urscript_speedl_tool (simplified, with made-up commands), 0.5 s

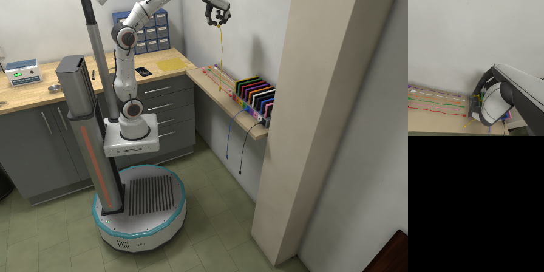R 74 430 1520, 3 99 15, 99 -6 16, 1, tips 25 50 156, 27 81 158, 9 64 89, -15 61 79, -31 59 72. Base. Camera 1728, -1 61 79, 100 1 0

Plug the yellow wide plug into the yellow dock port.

speedl(in_tool([0.035, -0.029, 0.138, 0.03, 0.00, -0.14]), a=5)
rq_move(255)
set_thumb([0.000, 0.000, 0.000])
set_index([0.000, 0.000, 0.000])
set_middle([0.000, 0.000, 0.000])
set_ring([0.000, 0.000, 0.000])
set_little([0.000, 0.000, 0.000])
set_base([0.000, 0.000, 0.000])
